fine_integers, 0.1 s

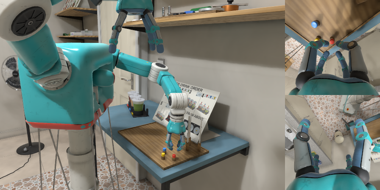R 302 -348 527, 0 0 -100, 54 84 0, 126, tips 0 -73 123, 72 0 123, 0 72 123, -72 0 123. L 432 20 78, -2 1 -100, 76 65 -1, 29, tips 0 21 123, 21 0 123, 0 -21 123, -21 0 123. Base. Camera 374 -874 549, -10 96 -25, 99 10 0
30181,-34808,52697,8812,30116,-35,12610,0,-7256,12322,7238,0,12328,0,7239,12327,-7240,0,12327,43188,2018,7833,-13007,-28406,27,2864,0,2091,12340,2070,0,12297,0,-2113,12301,-2139,0,12321,0,0,0

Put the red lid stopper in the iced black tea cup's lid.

30179,-34823,52693,8814,30114,-34,12610,0,-7253,12323,7235,0,12329,0,7235,12329,-7235,0,12329,43163,2013,7299,-13003,-28414,23,2900,0,2100,12340,2167,0,12362,0,-2091,12369,-2117,0,12360,-4,8,0
